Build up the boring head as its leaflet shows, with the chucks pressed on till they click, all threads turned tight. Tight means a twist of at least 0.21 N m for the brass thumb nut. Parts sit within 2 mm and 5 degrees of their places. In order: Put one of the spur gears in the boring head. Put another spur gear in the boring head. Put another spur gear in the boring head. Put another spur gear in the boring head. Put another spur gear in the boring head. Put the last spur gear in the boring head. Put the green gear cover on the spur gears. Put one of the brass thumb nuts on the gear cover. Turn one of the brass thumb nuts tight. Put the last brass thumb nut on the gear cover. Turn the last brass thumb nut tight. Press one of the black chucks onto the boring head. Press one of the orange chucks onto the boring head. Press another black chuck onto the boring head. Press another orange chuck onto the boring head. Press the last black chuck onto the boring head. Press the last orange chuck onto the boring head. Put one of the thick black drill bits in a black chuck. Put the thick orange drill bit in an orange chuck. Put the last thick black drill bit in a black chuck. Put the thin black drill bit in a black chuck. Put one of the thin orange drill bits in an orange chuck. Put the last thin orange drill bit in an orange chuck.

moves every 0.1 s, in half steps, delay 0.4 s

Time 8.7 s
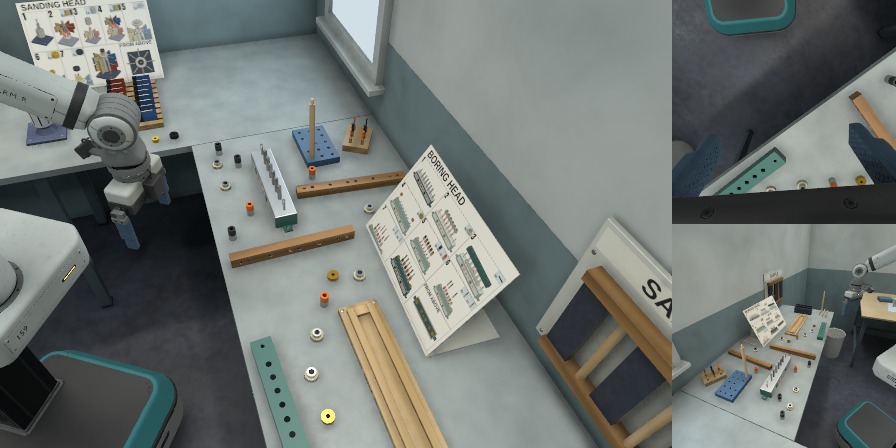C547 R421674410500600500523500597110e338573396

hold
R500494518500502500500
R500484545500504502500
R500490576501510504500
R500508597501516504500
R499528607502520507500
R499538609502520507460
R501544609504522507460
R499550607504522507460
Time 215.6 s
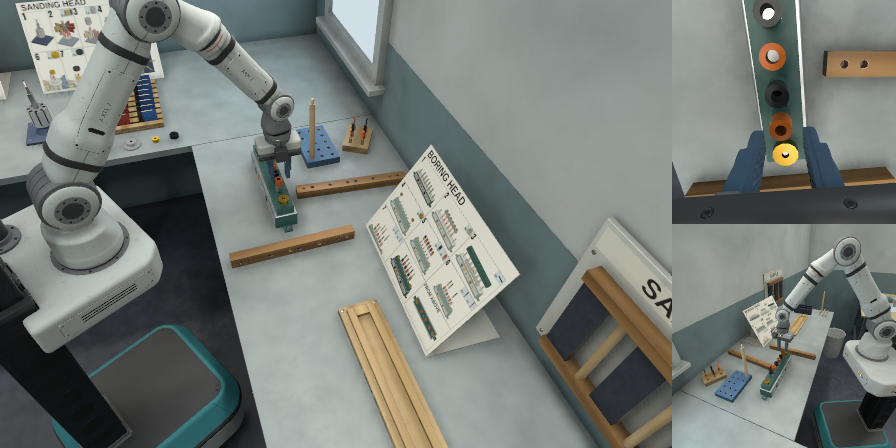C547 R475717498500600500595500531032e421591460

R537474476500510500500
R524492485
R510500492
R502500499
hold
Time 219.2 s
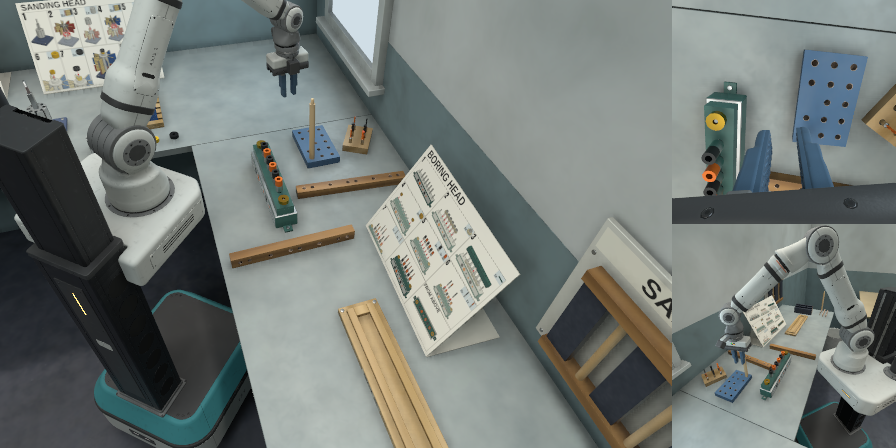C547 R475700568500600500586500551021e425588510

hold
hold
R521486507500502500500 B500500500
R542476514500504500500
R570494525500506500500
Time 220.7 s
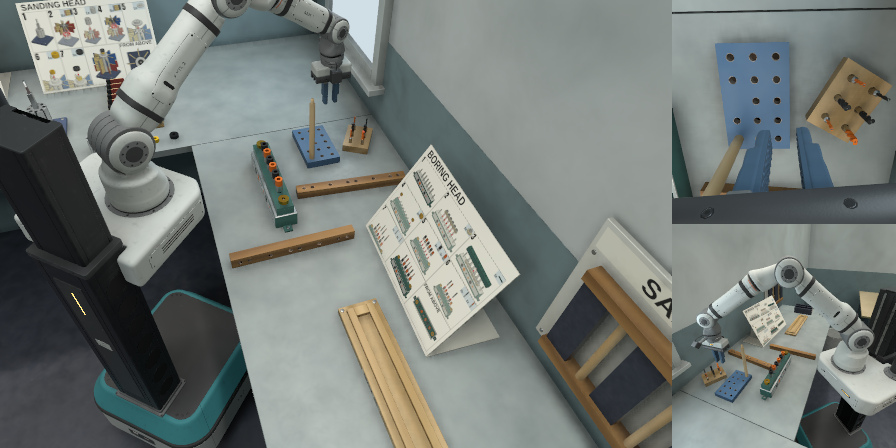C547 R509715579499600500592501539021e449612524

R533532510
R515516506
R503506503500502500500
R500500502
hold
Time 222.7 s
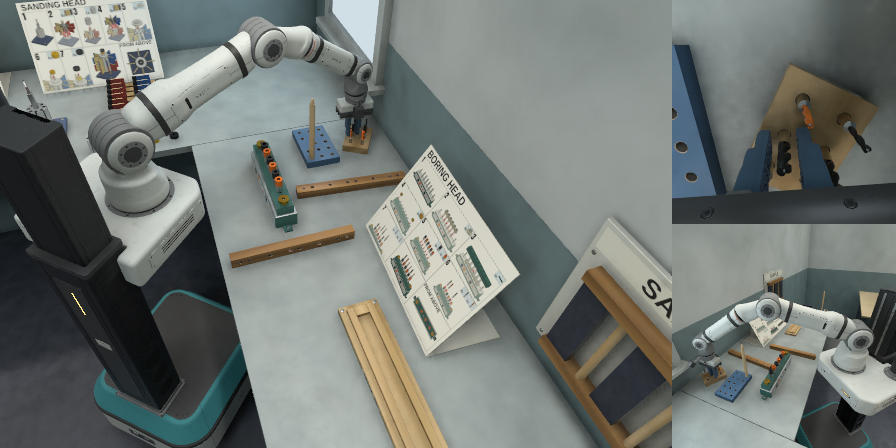C547 R525746583500600500594500533021e462642531

hold
hold
hold
hold
hold
R500476498
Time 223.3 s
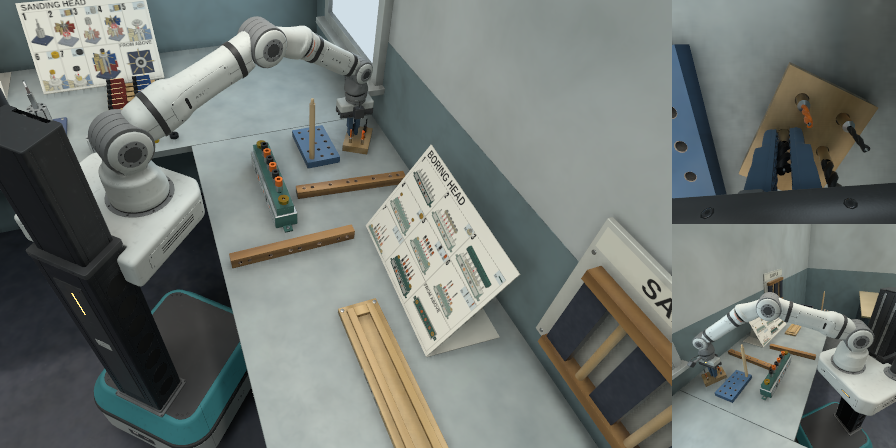C547 R525746584500600500594500534009e462642531

R499452498
R489432495
R473430492
R445432483
R418438472
R401442468
R396446469
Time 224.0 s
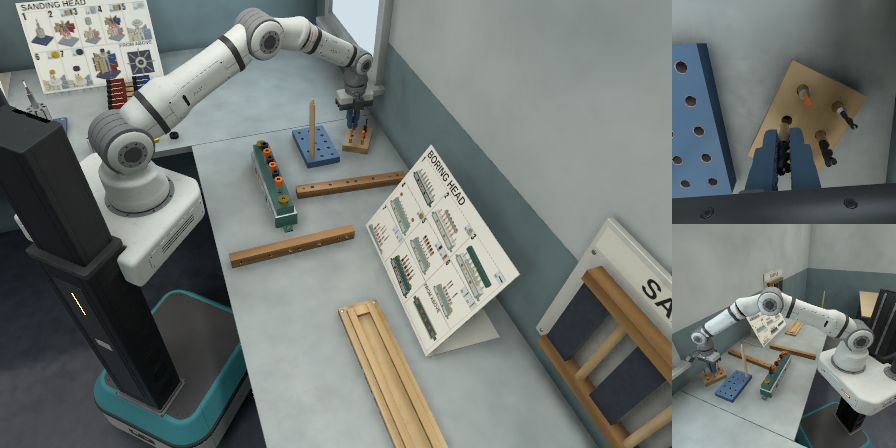C547 R523734583500600500594500534009e459633529

R395448473
R396450471
R398454463
R401458450
R411468432
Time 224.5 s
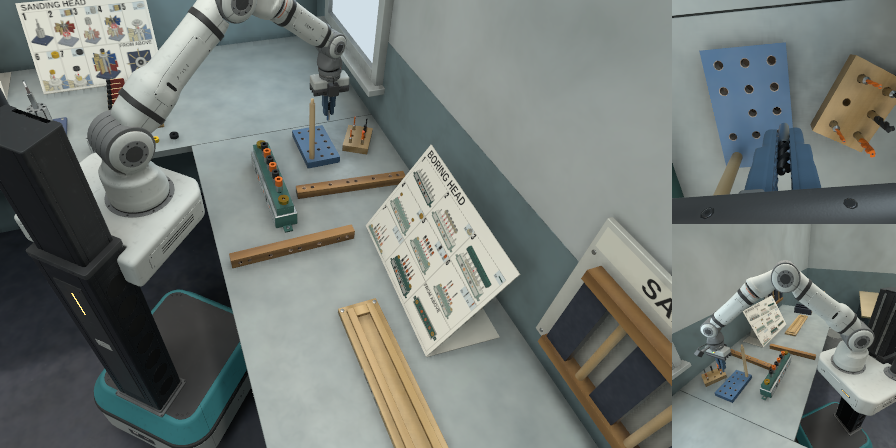C547 R499720576500600500594500534009e444608523

R421476417
R430486407
R432490404
R436496405
R443500412
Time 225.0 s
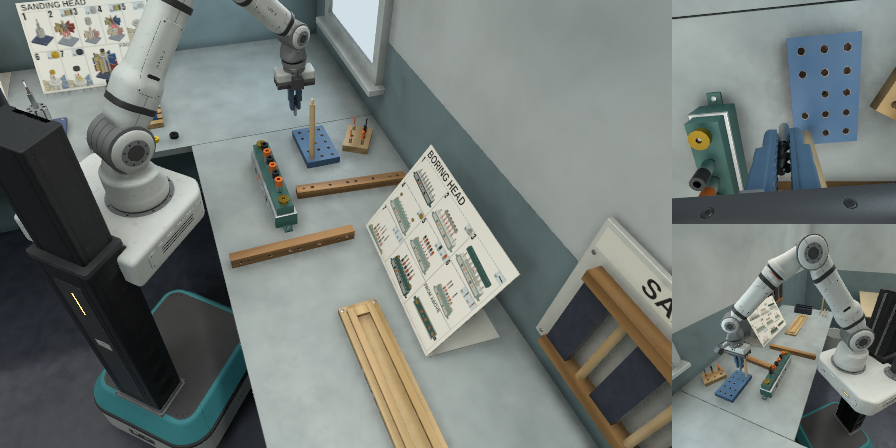C547 R473710560500600501594500534009e428590511

R456504434
R471506456
R487506478
hold
hold
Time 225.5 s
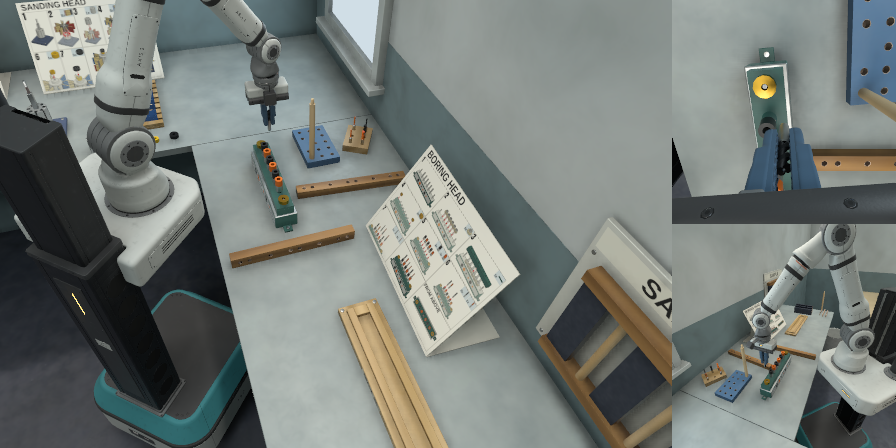C547 R460710541500600501594500534009e417580497

hold
R500516500
R502532499
R502536499
R502526500
R500520500
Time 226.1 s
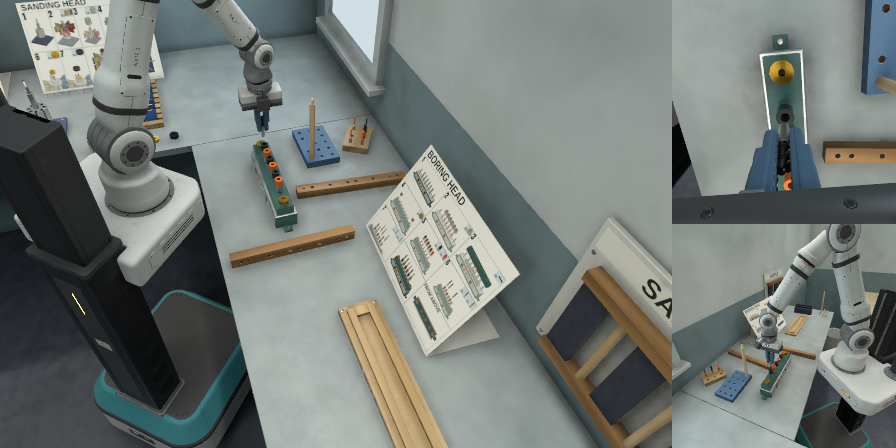C547 R458711538500600500594500534009e416580497

R500518500
R500524500
R500526500
R500518500
hold
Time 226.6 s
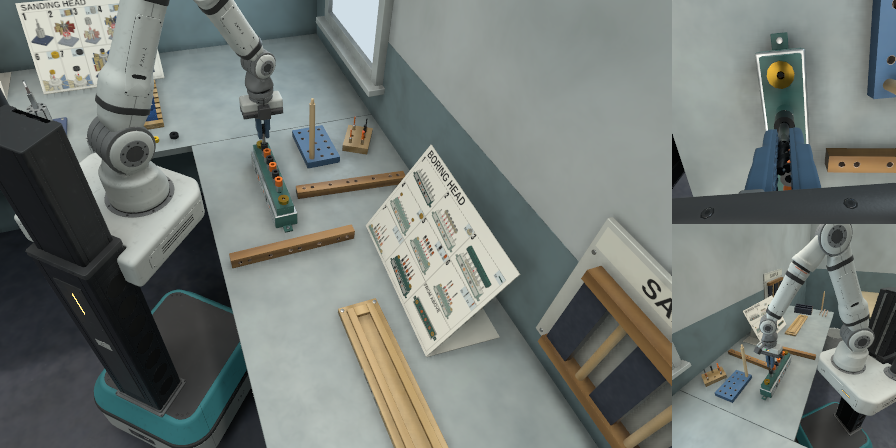C547 R458718538500600500594500534009e421583501

hold
R500500500500500498510
hold
hold
hold
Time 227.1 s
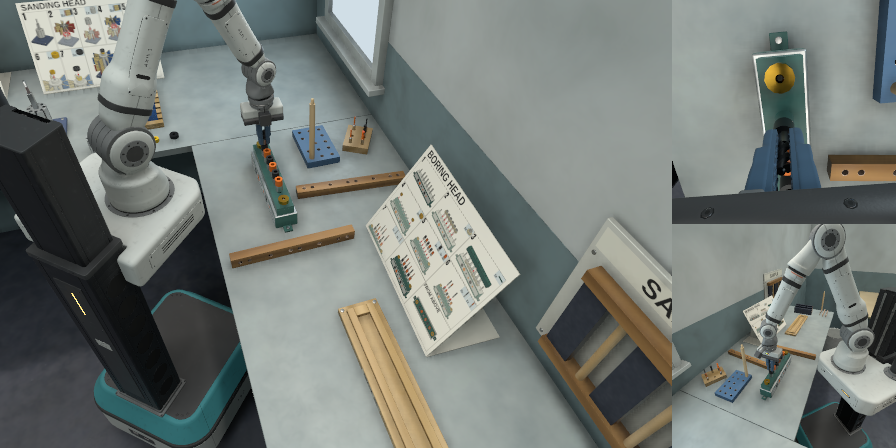C547 R458722538500600500594500534009e423584503

R500494500
R500470500
R502444500
R505424505
R515418516
